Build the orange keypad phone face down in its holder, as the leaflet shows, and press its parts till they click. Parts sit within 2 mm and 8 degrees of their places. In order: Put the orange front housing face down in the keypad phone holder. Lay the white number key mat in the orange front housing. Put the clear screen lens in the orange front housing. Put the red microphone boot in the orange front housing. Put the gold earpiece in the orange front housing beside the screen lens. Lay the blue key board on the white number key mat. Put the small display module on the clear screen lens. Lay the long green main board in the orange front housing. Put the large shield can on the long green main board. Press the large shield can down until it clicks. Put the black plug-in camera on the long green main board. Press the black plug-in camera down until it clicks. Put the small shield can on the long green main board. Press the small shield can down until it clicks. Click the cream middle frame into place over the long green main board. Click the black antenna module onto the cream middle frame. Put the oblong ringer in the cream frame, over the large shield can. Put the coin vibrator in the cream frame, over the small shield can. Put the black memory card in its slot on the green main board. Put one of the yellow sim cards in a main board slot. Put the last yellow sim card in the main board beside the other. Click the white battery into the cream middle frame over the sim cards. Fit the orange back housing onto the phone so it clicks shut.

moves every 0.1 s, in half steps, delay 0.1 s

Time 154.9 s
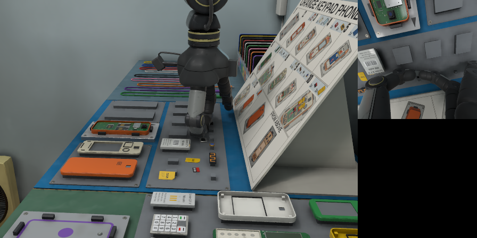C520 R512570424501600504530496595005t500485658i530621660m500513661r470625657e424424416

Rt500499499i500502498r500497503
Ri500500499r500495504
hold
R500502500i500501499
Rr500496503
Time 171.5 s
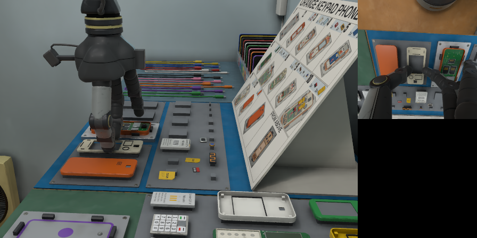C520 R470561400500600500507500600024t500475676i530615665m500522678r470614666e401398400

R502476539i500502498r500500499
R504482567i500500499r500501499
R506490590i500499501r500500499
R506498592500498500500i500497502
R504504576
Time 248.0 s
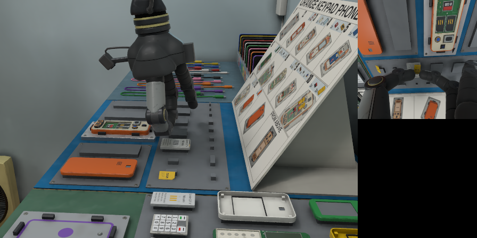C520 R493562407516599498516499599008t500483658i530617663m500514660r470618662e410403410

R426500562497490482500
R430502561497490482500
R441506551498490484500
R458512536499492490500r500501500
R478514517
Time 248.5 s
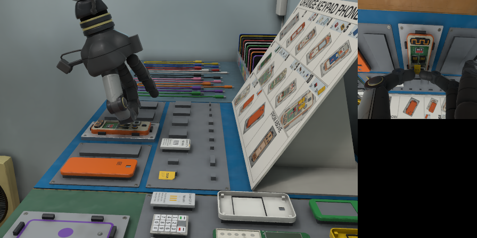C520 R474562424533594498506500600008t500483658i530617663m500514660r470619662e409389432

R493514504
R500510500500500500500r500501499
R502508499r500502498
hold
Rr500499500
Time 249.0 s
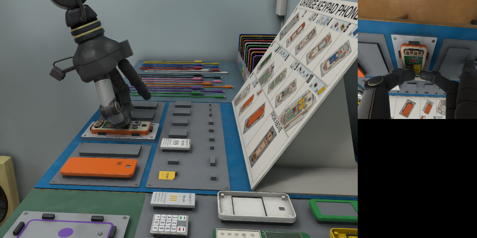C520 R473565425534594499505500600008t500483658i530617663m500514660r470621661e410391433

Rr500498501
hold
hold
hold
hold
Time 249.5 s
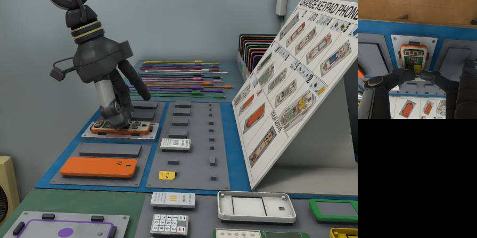C520 R473565425534594499505500600008t500483658i530617663m500514660r470619661e410391433

hold
hold
hold
hold
hold
R498498501501500498500
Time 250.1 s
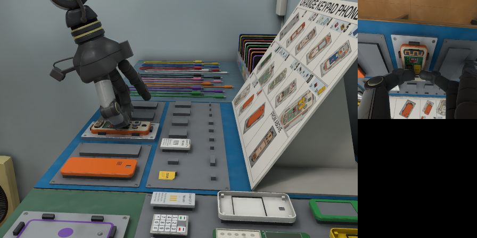C520 R473565425534594499505500600008t500483658i530617663m500514660r470619661e410391433

R496498499501500496500
hold
hold
hold
hold
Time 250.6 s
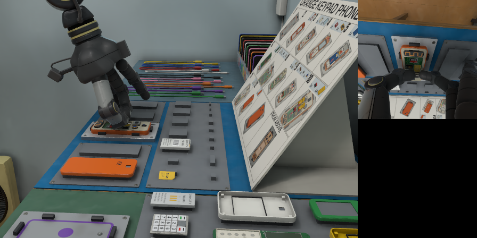C520 R472565425536593499505499600007t500483657i530617663m500513660r470619661e410391434

Rt500497500i500505496m500504500r500505496
hold
Ri500505496r500505496
Ri500504496
Ri500503497
hold
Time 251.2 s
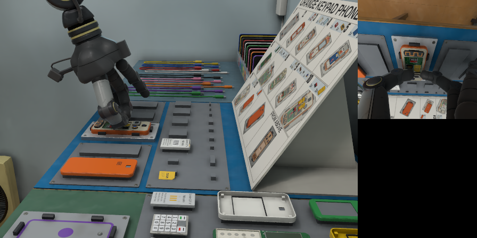C520 R472565425536593499505499600013t500481657i530623659m500517660r470624657e410391434

R500498500
R500496500
R500490500
R498484501
R500480500
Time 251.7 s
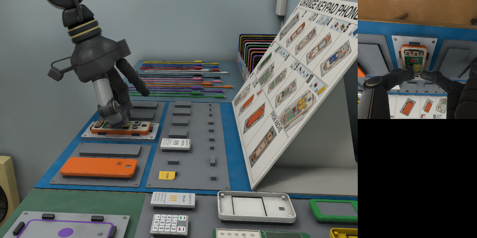C520 R472564425536593499505499600013t500481657i530624657m500517660r470625657e409390434

R500480500
R500484500
R500488500
R500492500
hold
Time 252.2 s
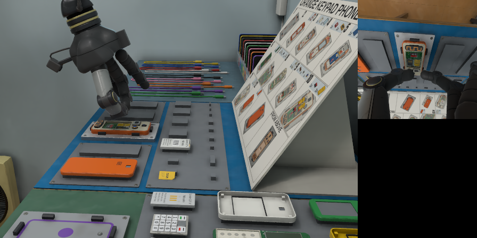C520 R472560425536593499505499600014t500481657i530624657m500517660r470625657e406387433

hold
hold
R500496500
R500490500
R498488501
R498490501
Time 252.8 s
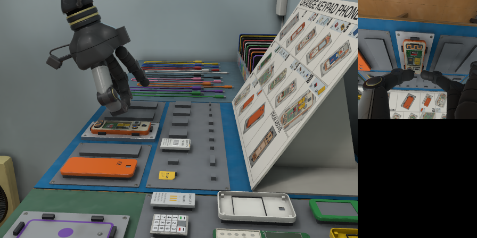C520 R472558425536593499505499600014t500481657i530624657m500517660r470625657e405385432

R500494500
hold
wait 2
Rt500497500m500503500
Rt500493500m500507500
Rt500490501m500510500
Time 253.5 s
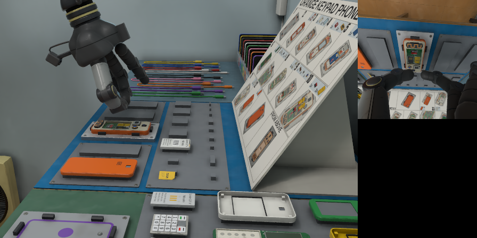C520 R472557425536593499505499600019t500478657i530624657m500520660r470625657e404385432

Rt500489500m500511500
Rt500488502m500511500
Rt500488506m500512506
Rt500487511m500512511
Rt500489513m500511514
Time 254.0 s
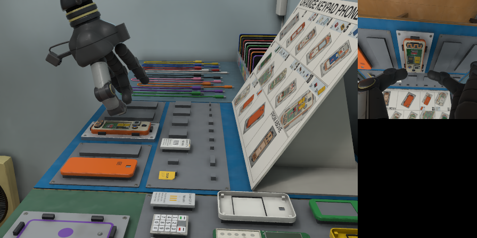C520 R472557425536593499505499600049t500463661i530624657m500536664r470625657e404385432

Rt500489513m500510512
R504500491t500490508m500510507
R509498473499500504500t500490504m500510503
R517496448498500509500t500490501m500510501
R526494422497500511500t500489499m500511500
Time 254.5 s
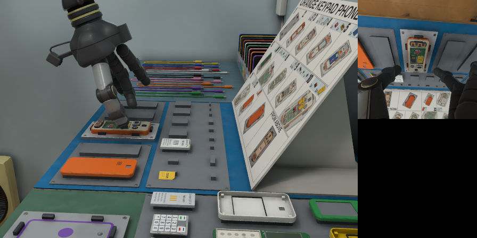C520 R474557420533594498505500600088t500444677i530624657m500555678r470625657e403386426

R531494409495500514500t500488499m500511500
R534494404495498514500t500488499m500512500
R534494404495498514500t500487500m500512500
R534494404495500514500t500486500m500511500e492536434
R532494406496500516500t500488500m500511500
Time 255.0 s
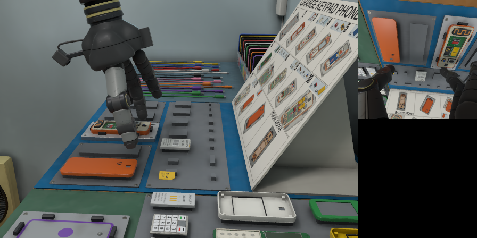C520 R482555396521598495503505600123t500426676i530624657m500573678r470625657e400394403

R532494406496500516500t500489500m500511500
R534494404494498514500t500490500m500511500
R532494404494498514500t500488500m500511500
R533494408494500514500m500507500
R534494406494500514500
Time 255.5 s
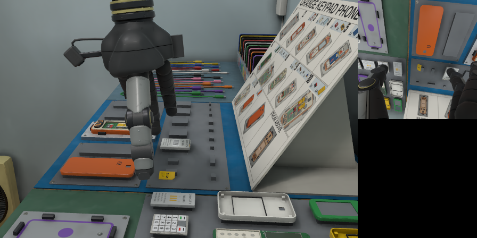C520 R490554371507599491501509600152t500409676i530625657m500591678r470625657e401406392

R529496417495500512500
R521498442496500507500
R511498466497500503500
R507498481
R504500491499500502500
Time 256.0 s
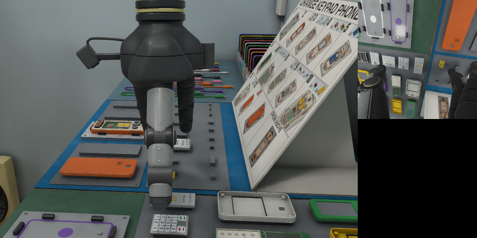C520 R495553357501599489500511599152t500407676i530625657m500591678r470625657e404415388

R502498493
hold
hold
hold
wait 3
R502516499500498500500
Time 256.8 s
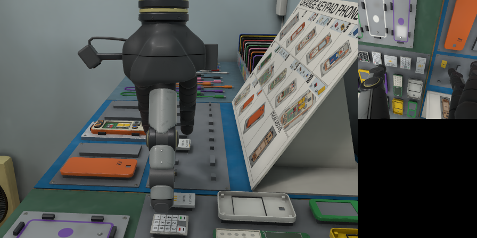C520 R496553356500599488500512599152t500407676i530625657m500591678r470625657e405416388

R502532499500496500500
R502536501500496500500
R502528501
R502516501
R500510500
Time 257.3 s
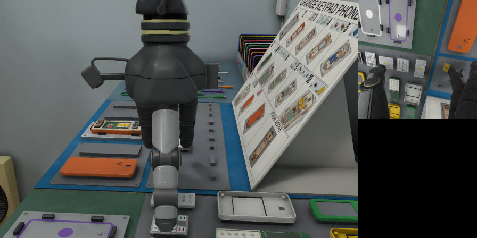C520 R496560357500599488498512599152t500407676i530625657m500591678r470625657e406420388

R499506498
R499504496
R500502494
hold
R499500496
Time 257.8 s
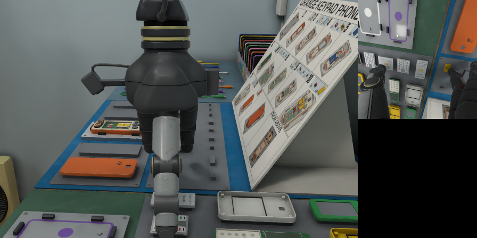C520 R496561356500599488498512599152t500407676i530625657m500591678r470625657e407421387

R499500496
R498502494
R499502496
R501502496
R501502496
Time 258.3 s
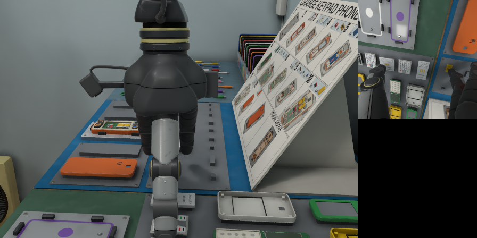C520 R496561354500599488498512599152t500407676i530625657m500591678r470625657e407422387

R498504494
R498506494
R498508494m500498501
R500508494m500496501
hold
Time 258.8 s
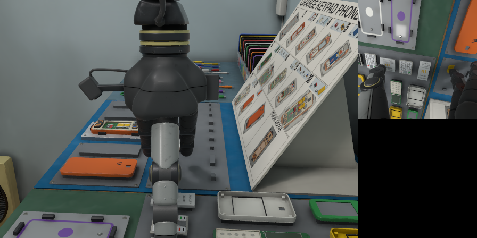C520 R496562353500599489498511599152t500407676i530625657m500594677r470625657e406423386

R499506498m500494502
Rm500492503
Rm500492503
Rm500491504
Rm500491504
R499502498m500490504
R501502498m500490504
R503502497m500490504
R507502496m500490504
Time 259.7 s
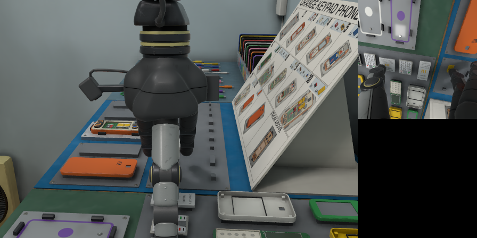C520 R496562354500600490498510599152t500407676i530625657m500592677r470625657e406424385

R512504497m500494502
R518500499m500503499
R520498499m500506498
R522500498m500506498
R525502499
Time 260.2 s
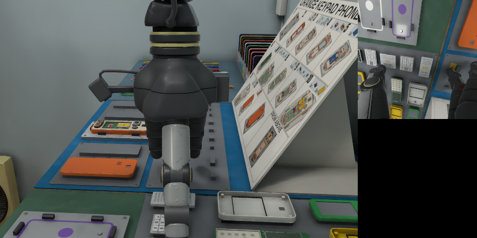C520 R500562353500599489498511599152t500407676i530625657m500588679r470625657e409427387

R525500499
R521502502498504499500
R509502510498510501500
R500502521500516500500
R494502524500516500500
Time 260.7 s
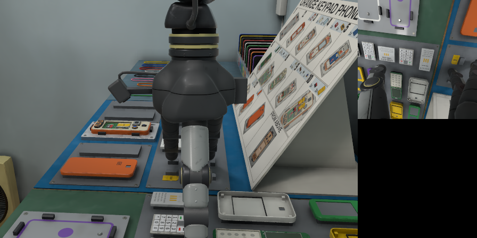C520 R505563354500599488502512599152t500407676i530625657m500590678r470625657e412430389

R494502522500516500500
R495502518500514500500
R496504516500512500500
R499502511500508500500
R500502508
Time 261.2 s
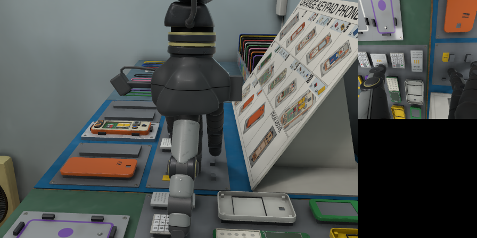C520 R503563358499599488514512598152t500407676i530625657m500590678r470625657e413427392

Rm500501499
hold
hold
R501498502
R501494502
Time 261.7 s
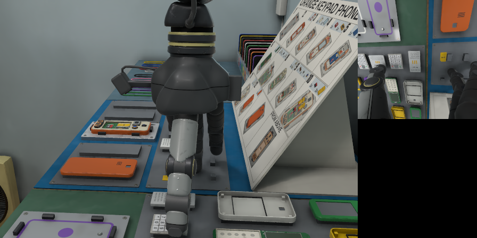C520 R503563359498599489516511598152t500407676i530625657m500590678r470625657e413427392

R501486502
R500480500498500501500
R500478500
R501480502
R501480502
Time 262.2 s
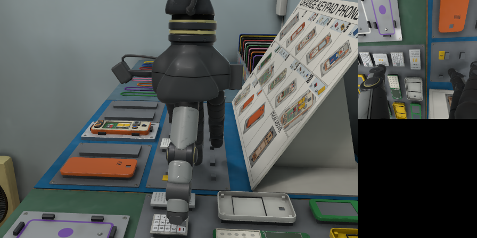C520 R503559360498599488516512598152t500407676i530625657m500591678r470625657e412425393

R502480499
R502484499
R500490500
hold
R500498500
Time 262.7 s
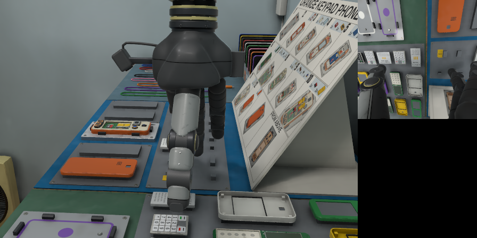C520 R503555360498599488516512598152t500407676i530625657m500591678r470625657e412422393

hold
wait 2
R498498499
R497498497500496500500
R494498493
R494500493500496500500
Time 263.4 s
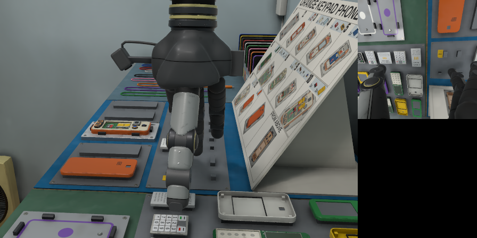C520 R503555359498599488515512598152t500407676i530625657m500591678r470625657e411422393

R495500495500496500500
R496500495500494500500
R496500495
R494500493500496500500
R494500493500496500500
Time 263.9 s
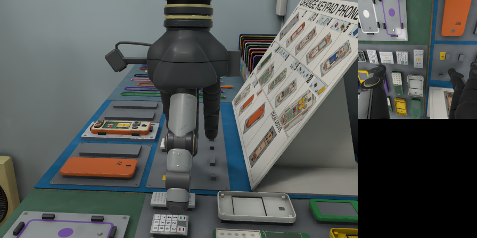C520 R502555358499599488511512599152t500407676i530625657m500591678r470625657e410421392

R494498493500494500500
R495500495
R495500495500496500500
R495500495500496500500
R494498493500496500500
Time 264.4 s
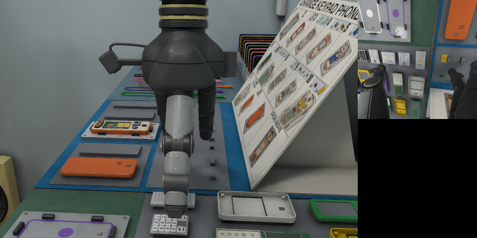C520 R501555357499599488507512599152t500407676i530625657m500591678r470625657e409421391

R495498495500496500500
R496498495500496500500
R496500495500494500500
R496500493
R494500493500496500500
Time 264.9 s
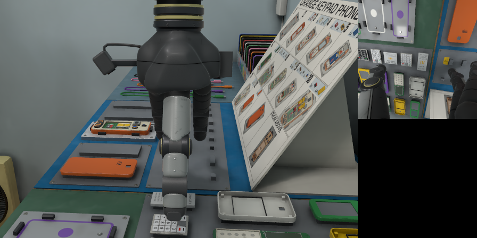C520 R499555355500599488502512599152t500407676i530625657m500591678r470625657e408420389

R495498495500496500500
R495498495500496500500
R496498495500496500500
R496500495500496500500
R497500497500496500500
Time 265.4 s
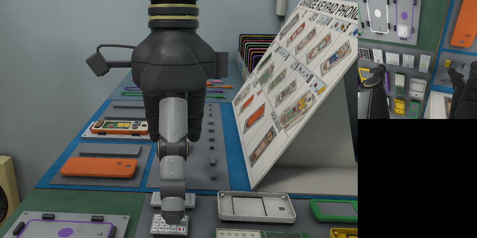C520 R498555353500599488499512599152t500407676i530625657m500591678r470625657e407420388

R498500499
R498498499500498500500
hold
hold
hold
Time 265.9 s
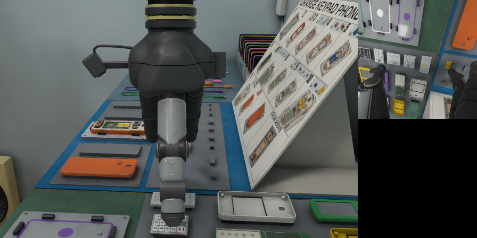C520 R498555353500599488497512599152t500407676i530625657m500591678r470625657e406419387

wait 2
R500518500
R501534502
R501540502
R500528500
R500516500
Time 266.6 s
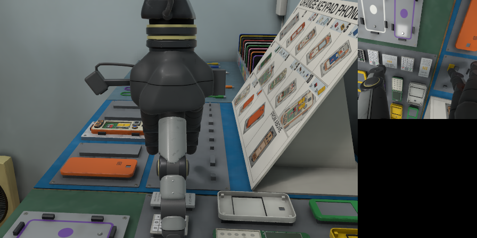C520 R498561353500599488497512599152t500407676i530625657m500591678r470625657e407423387

R500510500
hold
hold
Rm500500501
hold
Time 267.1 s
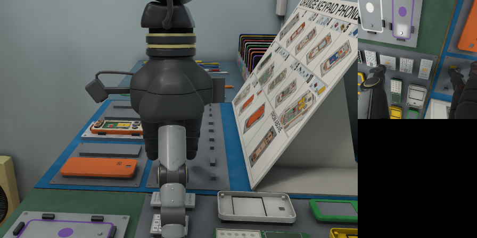C520 R498563353500599488497512599152t500407676i530625657m500591678r470625657e408425387

Rm500499501
hold
R502502499
Rm500499500
hold
hold
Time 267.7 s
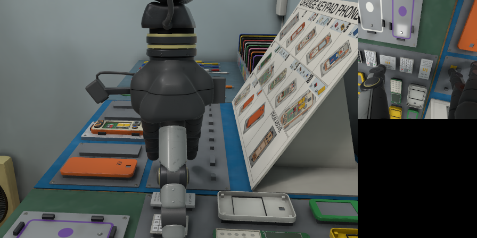C520 R498563353500599488497512599152t500407676i530625657m500591678r470625657e408425387

R504500499
R508502500m500499500
R513502501
R516502500
R520500497
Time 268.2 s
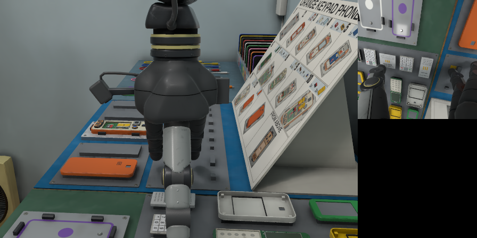C520 R499563353500599488497512599152t500407676i530625657m500591678r470625657e409426387

R522500498
R523500500
R516502506498506501500m500499501
R506502513498512501500
R497502519498518499500
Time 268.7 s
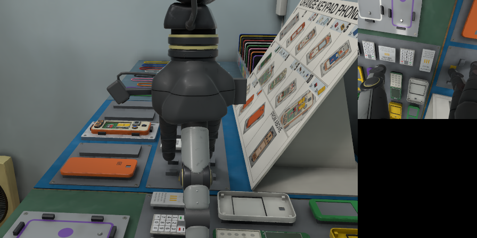C520 R505563353499599488499512599152t500407676i530625657m500591678r470625657e412430389

R493502521498520499500
R491502519498518501500m500498501
R492504517498514501500
R493504512500510500500m500498501
R496504507500508500500
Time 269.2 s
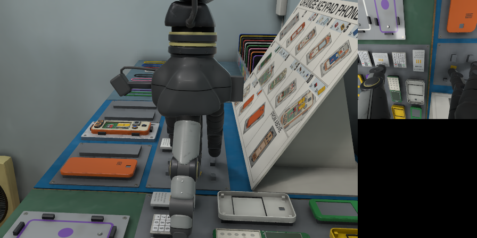C520 R503563357498599488513512598152t500407676i530625657m500591678r470625657e413428392

R497502503498504501500
R499502502
hold
Rm500498501
hold
R500500500m500497500
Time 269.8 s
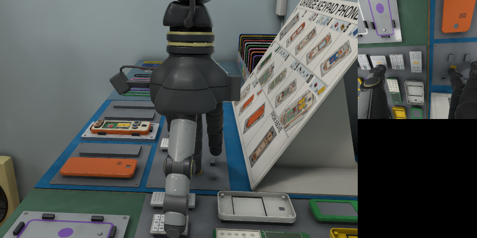C520 R503563358498599489516512598152t500407676i530625657m500591678r470625657e413427392

R500496500
R500488500
R498480501
R498476501m500502500
R498478501
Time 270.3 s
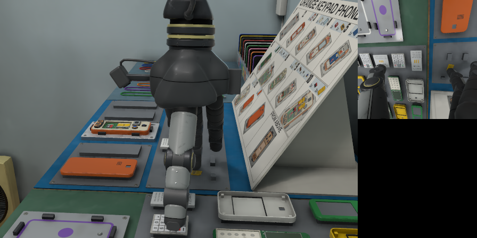C520 R503559359498599488516513598152t500407676i530625657m500589678r470625657e412424393

R501480502m500502500
R501480502
R500482500
R500488500
hold
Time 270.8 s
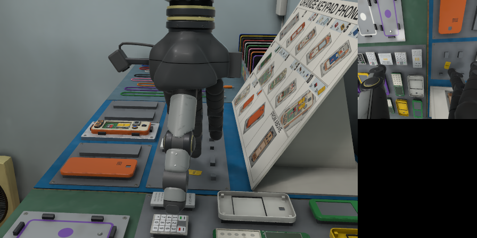C520 R503555359498599487516513598152t500407676i530625657m500591678r470625657e411422393

R500500500498500501500
hold
hold
hold
R502500508502502499500t500503500m500497500
R505502517504502499500t500507500m500493500
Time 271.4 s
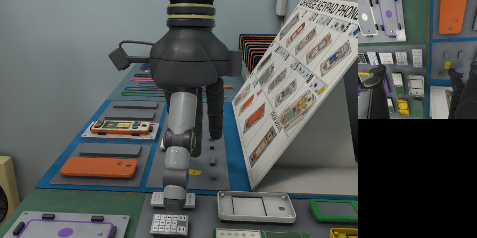C520 R503555359498599487516513598152t500407676i530625657m500591678r470625657e411421394

R506502523504502499500t500509500m500491500
R506502521504502499500t500510500m500490500
R506502521504504499500t500510499m500490499
R506504521504504499500t500508499m500490499
R506504523504502501500t500507500m500490500
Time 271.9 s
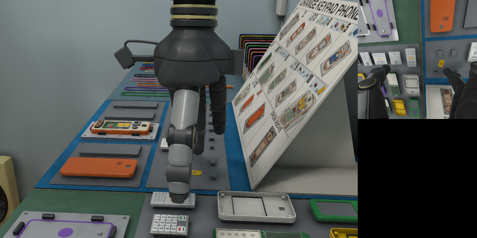C520 R504556364498600490519510598130t500422676i530625657m500575678r470625657e412422395

R506502521504502501500t500506500m500490500
R506502521504502499500t500507500m500489500
R506502521504502499500t500507500m500489500
R506502521504502499500t500508499m500489500
R506502521504504499500t500508499m500488500
